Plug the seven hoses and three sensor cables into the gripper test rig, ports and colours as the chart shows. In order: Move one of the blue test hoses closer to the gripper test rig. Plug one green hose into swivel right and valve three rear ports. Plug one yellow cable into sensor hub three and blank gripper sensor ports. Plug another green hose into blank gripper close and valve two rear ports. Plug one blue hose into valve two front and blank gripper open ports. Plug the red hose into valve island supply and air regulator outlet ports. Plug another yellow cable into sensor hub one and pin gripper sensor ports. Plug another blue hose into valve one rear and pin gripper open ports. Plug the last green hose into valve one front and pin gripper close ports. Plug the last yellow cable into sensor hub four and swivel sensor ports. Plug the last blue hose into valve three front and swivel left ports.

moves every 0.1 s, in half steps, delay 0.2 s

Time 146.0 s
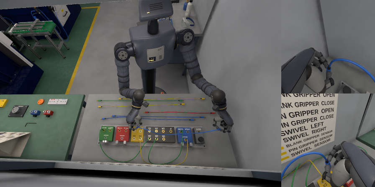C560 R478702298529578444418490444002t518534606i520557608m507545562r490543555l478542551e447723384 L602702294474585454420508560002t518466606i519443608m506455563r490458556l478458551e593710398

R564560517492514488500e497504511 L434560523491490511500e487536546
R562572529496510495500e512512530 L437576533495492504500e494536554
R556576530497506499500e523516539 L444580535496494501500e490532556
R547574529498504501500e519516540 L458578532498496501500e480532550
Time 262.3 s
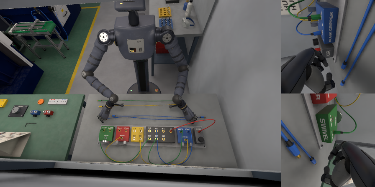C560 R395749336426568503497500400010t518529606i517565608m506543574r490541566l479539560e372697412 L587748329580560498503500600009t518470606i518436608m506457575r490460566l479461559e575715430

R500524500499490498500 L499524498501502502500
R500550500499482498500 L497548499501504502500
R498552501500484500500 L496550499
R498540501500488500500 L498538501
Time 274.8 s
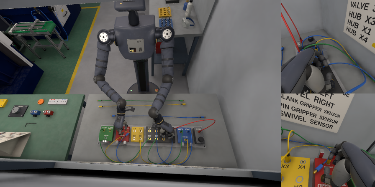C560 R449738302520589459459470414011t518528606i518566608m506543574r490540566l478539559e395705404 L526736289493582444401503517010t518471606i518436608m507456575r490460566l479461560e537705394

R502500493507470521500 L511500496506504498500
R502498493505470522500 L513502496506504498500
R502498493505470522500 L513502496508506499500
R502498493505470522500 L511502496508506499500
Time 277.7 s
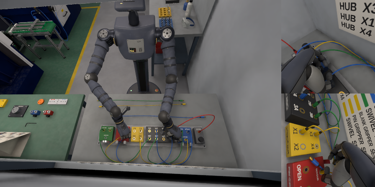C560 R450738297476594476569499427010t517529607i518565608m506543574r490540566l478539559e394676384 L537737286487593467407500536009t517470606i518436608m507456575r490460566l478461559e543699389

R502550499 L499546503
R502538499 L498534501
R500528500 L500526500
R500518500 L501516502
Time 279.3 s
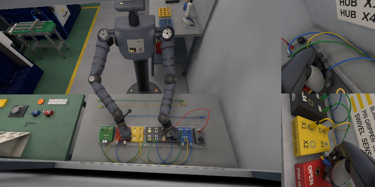C560 R451750296476594476568499427002t517533607i519558609m506543574r490540566l478539559e399682385 L537748286487593467407500536000t517465606i519445608m507456575r490460566l478461559e541700390

Rt501507497i501494497m500500497r500500497 Lt500496500i501505499
Rt500503499i500497499m500500497r500500497l501501498 Lt500495499i501505498
Rt500502499i500497498m500500497l501501498 Lt501498499i501503498
Rm500500497r500500497l500500498 Lt501492496i501508495m500500497r500500498l501500498
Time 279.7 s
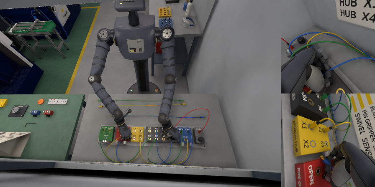C560 R450750296476594476568499427001t518534606i519557607m506543571r490540563l479539556e399682385 L537748286487593467407500536000t517463607i519448609m507456574r490460566l478461559e541700390

Rm500500497r500500497l500500498 Lt502488493i502512491r500500497
Rt500505498i501494498m500500497l500500498 Lt502487492i503513490m500500497l501500497
Li503513491m500500497r500500497
Rm500500497r500501498l500501498 Lm500500497r500500497l501500498
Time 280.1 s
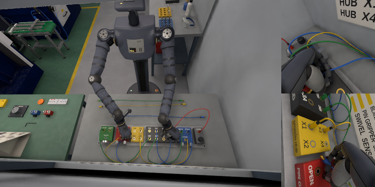C560 R450750296476594476568499427001t518534606i518558607m507543567r490540559l479540554e399682385 L537748286487593467407500536000t517462607i519449609m507456572r490460564l479461558e540700390

R500498500 L500498500m500500497l501499498
R500492500 L500492500m500500497r500500497l500500498
R500482500i501494497m500502499r500501499l500501499 L500484500m500500497l500500498
R500472500 L500472500m500500497r500499497l500500498
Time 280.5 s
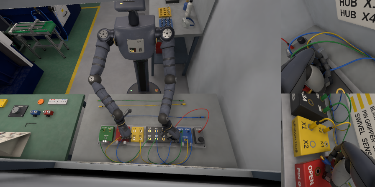C560 R450750296476594477568499427001t517534606i518557608m507543564r490541557l479541552e399682385 L537748286487593467407500536000t517462606i519449608m507456569r490460561l479460555e541700390

R500460500 L500460500m500500497l500499498e514492498
R501454502r499502499 L500454500m500500497l500499498
R501470502 L500468500r499499498
R500492500 Lm500499498l500499499
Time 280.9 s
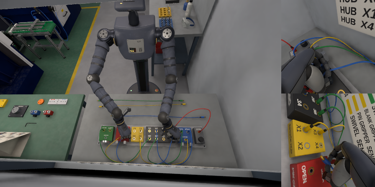C560 R450742296476594476568499427002t517534606i518557608m507545563r490541557l478542551e397680385 L537741286487593466406500535000t517462606i519449608m507456565r491459558l479460553e542699390

Lr499499499
Lr500498499l500499499
hold
R501498502
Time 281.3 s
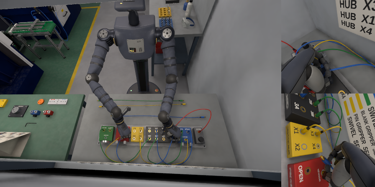C560 R450740296476594476568499427002t517534606i518557608m507545563r490543556l478542551e395678385 L537738286487593467407500536000t517462606i519449608m507455563r490458556l478459551e543699389

hold
hold
hold
hold
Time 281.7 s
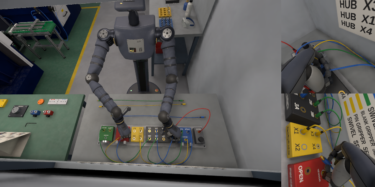C560 R450740296476594476568499427002t517534606i518557608m507545563r490543556l478542551e395678385 L537738286487593466407500536000t517462606i519449608m507455562r490457556l478458551e543699389

hold
hold
R494468502501494502500t501506497i501493496e486478496 L502470499500506500500t502485491i503514489
R491436505499488503500t501508496i502491495e470462497 L505440496500510500500t503481488i504518486
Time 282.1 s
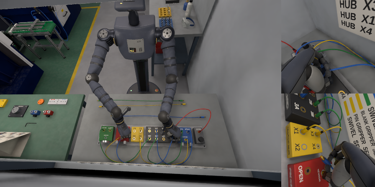C560 R450740296476594476568499427002t517534606i518557608m507545563r490543556l478542551e395678385 L537738286487593466407500536000t517462606i519449608m507455562r490457556l478458551e543699389

R491422505498484501500t501510495i502490494 L507428496501510497500t503480487i504518485
R489426506500482500500t501509496i502491495 L504432499501510497500
R484426503501482502500 L506432498502512499500i504519485
R478428505501480502500 L508434498502514499500
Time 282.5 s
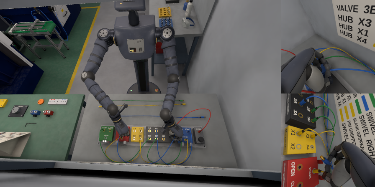C560 R449727297477594473575500434002t518534606i518557608m507545563r490543556l478542551e390672384 L538726286486594468409501542000t517462606i519449608m507455562r490457556l478458551e546697388

R466426505501474502500 L508432499501518497500
R453426504501470504500i501490494 L512428505501520497500
R444428503501466504500t502512494i502488493 L513430506501522497500
R438434503501464502500t502514493i503487492 L513436508501524497500
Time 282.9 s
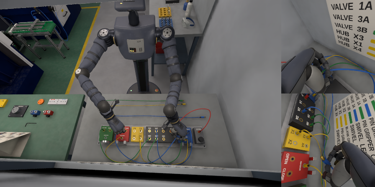C560 R443711298480593470585501448002t518534606i519557608m507545563r490543556l478542551e383664386 L540711285484594471415502552000t517462607i519449608m507455562r490457556l478458551e550693387

R436438504501462502500t502516492i503485491 L513438508501524497500e532478496
R436440504499462504500t502517490i504484489 L513438508501524497500e532474494
R435440502499464504500t502519489i504482487 L513438508502524499500
R438438503501464504500 L513438508502524499500t503480486
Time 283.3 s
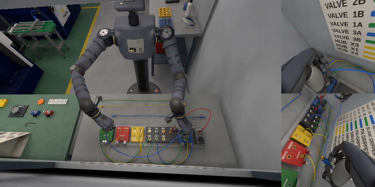C560 R429696298488593465597503474001t518535606i519557608m507545563r490543556l478542551e377659388 L542697287481595475426503567000t517462607i519449608m507455562r490457556l478458551e556689386

R439440505501464504500 L514440510501524497500
R442444510499464504500 L514444517503524497500
R449458525499462504500 L516456531503524497500
R459472542501462504500e485482511 L518472549501524497500
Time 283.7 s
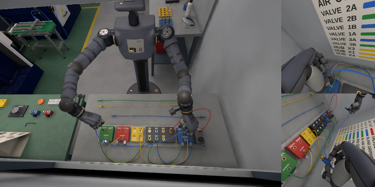C560 R417684299495593462600505498001t518535606i519556608m507545563r490543556l478542551e376653388 L545685289478595479438503578000t517462607i519449608m507455562r490457556l478458551e561683384

R469488562501464504500e464496526 L521488571501524497500
R479502578499466504500e449508537 L523500585501524497500
R483510585501466504500 L523508591502524499500
R485510585501466504500 L522510594504524499500
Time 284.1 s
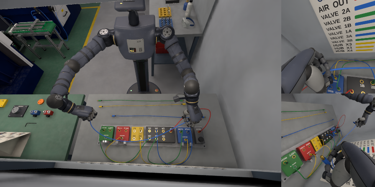C560 R408678310504592461595508530001t518535606i519556608m507545563r490543556l478542551e372649391 L549679302477596485455503589000t517462607i519449608m507455562r490457556l478458551e569684389

R485514585501464504500 L522512594503522497500
R485518585501464504500 L522516589503522497500
R485534578501466504500 L522532583504524499500
R486552569501468504500e469518541 L522550575504522499500
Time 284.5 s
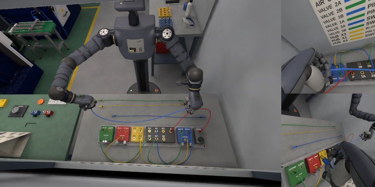C560 R405680329512592463583511554001t518535606i519556608m507545563r490543556l478542551e361653400 L554681323477597490472503596000t517462607i519449608m507455562r490457556l478458551e581691402

R490570554501472502500e476518535 L518570555504518499500
R493584538503476501500 L516584537502516499500
R492592528503480501500t502517490i504483488 L515592527502514499500
R493594525501480502500t501512494i502487492m500500499r500501499l500500499 L514592523502512499500
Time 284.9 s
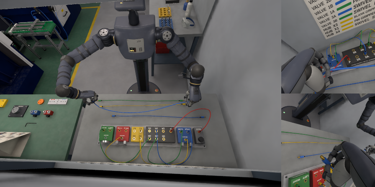C560 R402692343518592466569513572001t518535606i519557608m507545563r490543556l478542551e354657410 L558693338477597495487502599000t517462607i519449608m507455562r490457556l478458551e588698419

R493592525501480502500t501508497i502491495 L514592523501512497500
R492592528501482502500 L514592525501514497500
R494592527499482503500t501508496i500491494e499524511 L514592525501512497500
R493592525499482503500l500500501e501520508 L514592523502512499500
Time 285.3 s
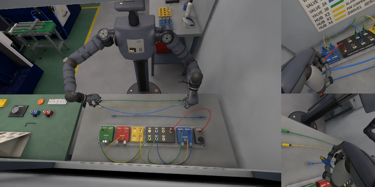C560 R401711348522593470558513581001t518535606i520556608m507545562r490544555l478542550e353664413 L561711342478597498496501600000t517462607i519449608m507455562r490457556l478458551e589705434

R493588519501484502500t501510495i501489493m500500501 L512588519502510499500
R494584514501488502500i502490494 L511584513499506498500
R494574508t501509496i502491494l501500500 L507576508499504498500
R495566504500498500500 L506570505
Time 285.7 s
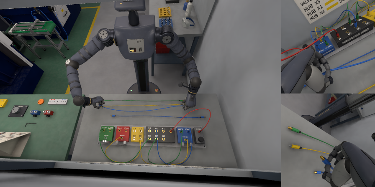C560 R400733354524593473545514588002t518534606i519556608m507545562r490544555l477542551e354670415 L564734348479598501506500600000t517462607i519449608m507455562r490457556l478458551e588709446

R494564502500498500500 L505566503
R496564501 L504564501
R498564501 L504564501
R498562501 L504562501
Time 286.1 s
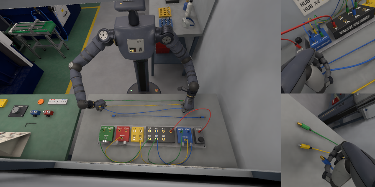C560 R398749354525593474543514589002t518534606i519556608m507545563r490544555l478542550e356676414 L566749349479598502507500600000t518462607i519449608m507455562r490457556l478458551e584712451

R498546501i502490494r500500501 L502546499
R498526501t501506497i501493496 L500528500
R498510501t500502499i500498499r500499500 L500512500t502486491i503512490m500501503r500501502l500501501
Rt500499500i500501500r500500499 Lt501498498i500498497m499502507r500502506l501502505
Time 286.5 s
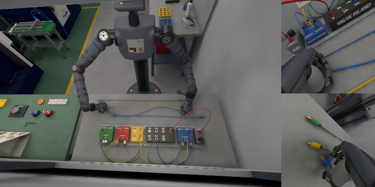C560 R398760354525593474543514589002t518534606i519556608m507545563r490544556l478542550e360682413 L566761349479598502507500600000t518462607i519449608m507455562r490457556l478458551e581715452

Rt500498500i500502500 Lt500507500i498488499m499500508r500501506l500501506
Rt500496501i500503500 Lt500510501i498487500m500500505r500502508l501502507
R500500500t500495501i500504500 Lt500511502i498487501r500501505
Rt499496500i499506500m500499505r500498504l500499503 Lt500505500i499495500m500500502
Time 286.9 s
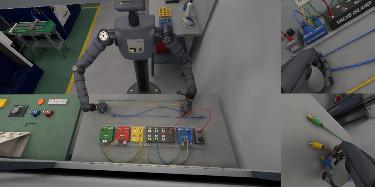C560 R398761355525593473543514589005t518532607i518559608m507545563r490544555l478542550e360683413 L566762349479598502507500600000t518464606i519443607m506456569r490458561l478460556e581715452

Rt499499499m500499506r500496505 Lt500501500m500500504r500500502l500500501
Rt500501499m500500506r500499505l501498506 Lt500499499i500502500r500500501
Rm500500506r500499503l500499503
Rm500499505r500500502l501498504
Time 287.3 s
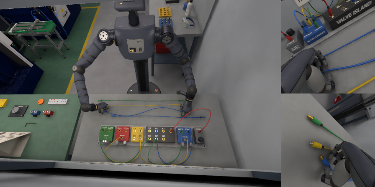C560 R398761355525593473543514589011t517528607i518564608m507544568r490541559l478541553e360682413 L566762349479598502507500600011t517471607i517434608m506456573r490460566l479461559e581715452

Rm500499504r500500502l501499503
R500498500t500497500i500502499r500500502 L502498499t500502500i500498500
R500492500r500500502e496490499 L502492499
R500482500i500502500r500500502l500500501 L500482500i500498500
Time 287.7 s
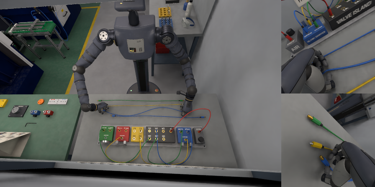C560 R398761355525593473543514589010t518529606i517565608m507543573r490541562l479539558e360683413 L566762349479598502507500600010t517471606i518435608m507456574r490460566l478461559e581715452

R500468500r500500502l500500501 L498468501
R500456500t500502500r500500502 L501454502t500499500i500501500
R500442500t500505498i501495498r500500501 L501444502t500496499i500504498m500500499r500500499
R501440502t500503500i500497500r500500501 L500442500t500498500i500502500m500501500r499500500
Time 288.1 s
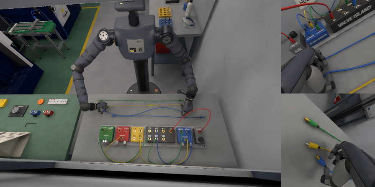C560 R398756354525593473543514589014t518527606i517567608m507543574r490541565l479539559e359680413 L566757349479598501507500600013t517473606i517433608m507456574r490460566l478461559e582714452

R500462500t500505499i501494498m500500499r500500499l500500499 L500462500t500495499i501505498m500500499r500500499l500500499
R500488500t500499501i500501501m500500501r500500501l500500501 L500488500t500500501i500500501m500500501r500500501l501500500
Rt500503499i501495498m500500499r500500499l500500499 Lt500497499i500504499m500500499r500500499l501500499
Rt500498501i500502501m500500501r500500501l500500501 Lt500502501i499498501m500500501r500500501l500500501
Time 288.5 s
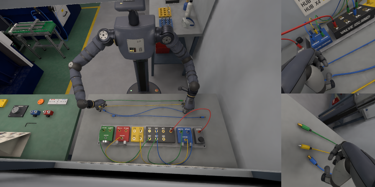C560 R398746355525593473543514589007t518531606i518563607m507543573r490541565l479539559e356676415 L566747349479598501507500600007t517469606i518437607m507456573r490460565l478461559e585712451

R500500500500502500500i499502501
R500498500499516496500 L501500502501500496500l500500501
R500498500500530494500 L503498501499498490500
R498496501500536494500 L502498499500498485500
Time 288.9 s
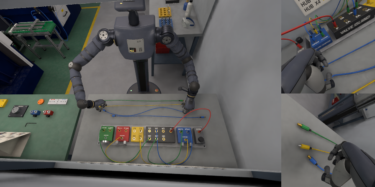C560 R398746354524593473545514588008t518530606i518564608m507543574r490541566l478539560e356676415 L567747349480598502507500600008t517470606i518436608m507456574r490460566l478461560e585712451

R498496501499536492500e480490529 L502500499500498485500
R500496500499536492500 L504500499500498487500
R500496500500536494500 L503502501502498487500
R500496500499536492500 L504500501500498487500
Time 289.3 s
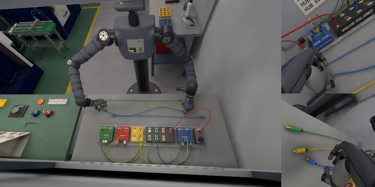C560 R398745354521592466568511572009t518530606i517565608m507543574r490541566l478539560e352675420 L568747349490599501505500600009t517470606i518436608m507456574r490460566l479461560e585712450

R499496498498536492500 L504500501500498487500
R498498501500536494500 L503500501500498485500
R498496501500536494500 L502500499500498485500
R500496500498536492500 L503500501500498487500
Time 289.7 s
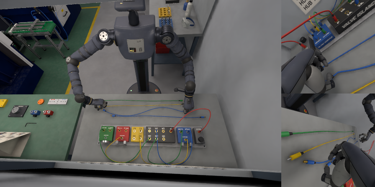C560 R397745354515591461586507551009t518530606i517565608m507543574r490541566l478539560e349674427 L569747349500600502503498600009t517470606i518436608m507456574r490460566l479461560e585712450

R502496499498536492500 L503500501500498487500
R500496500498536494500 L504500501500498487500
R500498500498536494500 L504500499500498487500
R500498500497536497500 L502502499501498485500
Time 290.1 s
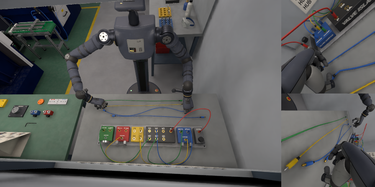C560 R397744353508590457597503525009t518530606i517565608m507543574r490541566l478539560e346672433 L570747349510599502502498600009t517470606i518436608m507456574r490460566l479461560e585712449

R500500500494536500500 L502500499501498485500
R501502502494536502500 L504500501500498487500
R499502503495536504500 L504500501500498487500
R500500500494536502500 L503500501500498487500
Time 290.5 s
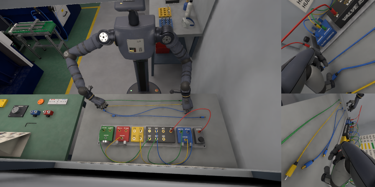C560 R396744353497589454600502497009t518530606i517565608m507543574r490541566l478539560e343669439 L571747349521598503500497600009t517470606i518436608m507456574r490460566l479461560e584713448

R500500500494536502500 L502502499500498487500
R503500501494534502500 L504502499500498487500
R503502501494534502500 L504500501500498487500
R500502500494534502500 L503500501500498487500
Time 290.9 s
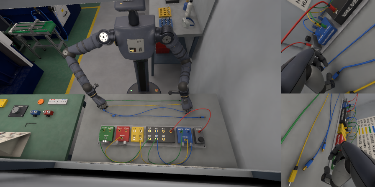C560 R396744353482586453595503470009t518530606i517565608m507543574r490541566l478539560e342667441 L572748349530595503498497600009t517470606i518436608m507456574r490460566l479461560e583713447

R497500499494536502500 L503502501500498487500
R499500498494538502500 L504502501500498487500
R499502498492538502500 L504502499500498487500
R499502496493536504500 L504502499500498485500
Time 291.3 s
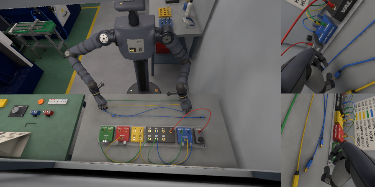C560 R395744354471585455586502449009t518530606i517565608m507543574r490541566l478539560e343671444 L573748349538593504497498600009t517470606i518436608m507456574r490460566l479461560e582714446

R499500498495536504500 L504500501500498485500
R500502500495536506500 L503500501500498487500
R500504500496536508500 L503502501502498487500
R502506499499536509500 L504502501502496487500
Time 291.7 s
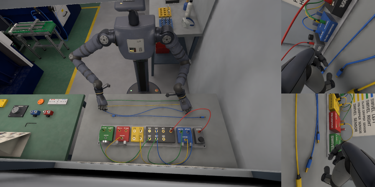C560 R395744353458582462568501427009t518530606i517565608m507543574r490541566l478539560e346680444 L574748349547588504495498600009t517470606i518436608m507456574r490460566l479461560e581714445

R501506497499536509500 L504502499500498487500
R502508499499534509500 L504502499500498485500
R503508501499534511500 L504502501500498485500
R500506500499536511500 L504502501500498487500
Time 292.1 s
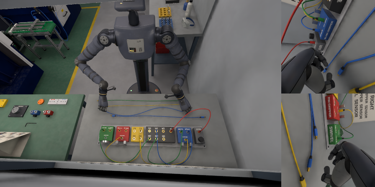C560 R394745354444579474545502411009t518530606i517565608m507543574r490541566l478539560e352691442 L575748349556583506493498600009t517470606i518436608m507456574r490460566l479461560e580715444

R499506498499534509500 L502502499500498487500
R499506498497534509500 L502502499500498487500
R500506500497536509500 L504502501500498487500
R500506500498536507500 L504502501500498485500
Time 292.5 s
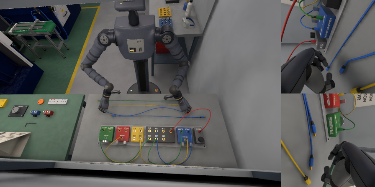C560 R394747354433574492516504401009t518530606i517565608m507543574r490541566l478539560e361701437 L577748349565576507491499600009t517470606i518436608m507456574r490460566l479461560e578716443

R499506498498534507500 L504502501500498485500
R499506498498534507500 L502502499502498487500
R499504498496534508500 L504502499502498487500
R500504500497524505500 L502502499499498492500
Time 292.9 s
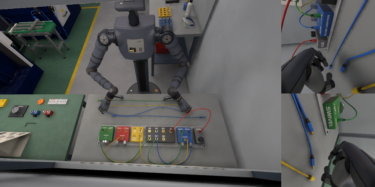C560 R393748355429570509489502401009t518530606i517565608m507543574r490541566l478539560e372709432 L578748349572569508489500599009t517470606i518436608m507456574r490460566l479461560e577717442

R500502500501510502500
hold
L501498502
L501500502
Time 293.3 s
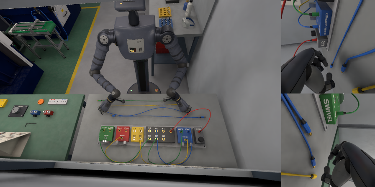C560 R393749355429568519474500403009t518530606i517565608m507543574r490541566l478539560e378712428 L578749349576565509488500599009t517470606i518436608m507456574r490460566l479461560e576717441

R500518500 L503518501502498499500
R498540501498502501500 L503542501501496497500
R497548499 L501550502499496498500
R499544498 L499544503
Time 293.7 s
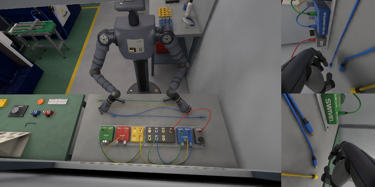C560 R393750355429568519474500403009t518530606i517565608m507543574r490541566l478539560e379712428 L579750350576565510487500599009t517470606i518436608m507456574r490460566l479461560e575717441

R500534500 L500532500500498500500
R501522502 L500522500
R500512500 L500512500
hold
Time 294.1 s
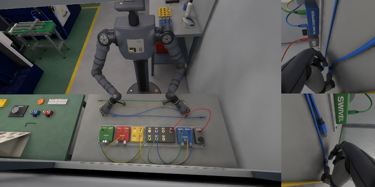C560 R393760355429568519473500404009t518530606i517565608m507543574r490541566l478539560e381715430 L579760350576564512484500599009t517470606i518436608m507456574r490460566l479461560e572719441

hold
Rt500502500i500498500 L500500500t500498500i500502500
Rt500505500i500495500 Lt500495500i501505500
Ri501495500
Ri501495500 Li501505500
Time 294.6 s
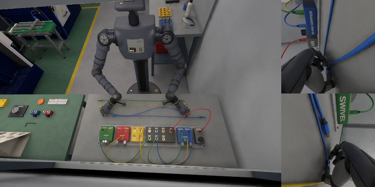C560 R393761355429568519473499404009t517530606i517565608m507543574r490541566l478539560e382715430 L579761350576564512485500599009t517470607i518436608m507456574r490460566l479461560e572720441

Ri501495500 Li500505500
Rt500498499i500498499 Lt500502499i500501499
Rt501506496i501492495m500500498r500500498l501501498 Lt501494496i501507496m500500498r500500498l500500498
Rt502514492i503487491m500500497r500500497 Lt502486491i503513491m500500497r500500497l501500497
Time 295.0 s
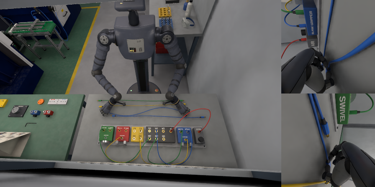C560 R393761355429568519474499404003t517534607i518560608m507543574r490541566l478539560e382715430 L579761350576564512485500599002t517466607i518441608m507456574r490460566l479461560e572720441

Rt502513494i502489494m500500497l501500497 Lt501487493i502511493m500500497
R500502500t501509496i501492497m500500497r500500497l501500497 Lt501491496i502509496m500500497r500500497l501499497
Rt501508496m500500497r500500497 L500502500t501492496i502508496m500500497r500500497
Rt502510495i502491496m500500497l500500498 Lm500500497l500500498
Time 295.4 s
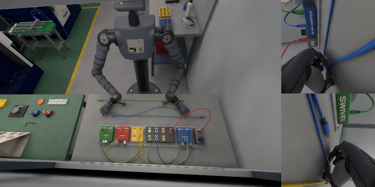C560 R393761355429568519474499404002t517534606i518558607m507543572r490541564l479540558e382715430 L579761350576564512485500599002t518466606i518442607m507456572r490460564l479461558e572720441

Rt502512493i502489494m500500497r500500497l500500498 Li501509496m500500497r500500497l500500498
Rt502514492i502488493m500500497l500500498 Lt501490495i501511494m500500497l500500498
Rt502516491i503486492m500500497r500501497l500501498 Lt501489495i502512494m500500497r500499497l500499498
Rt503518489i504484490m500500497r500501497l500501498 Lt501491496i502509495m500500497r500499497l500499498
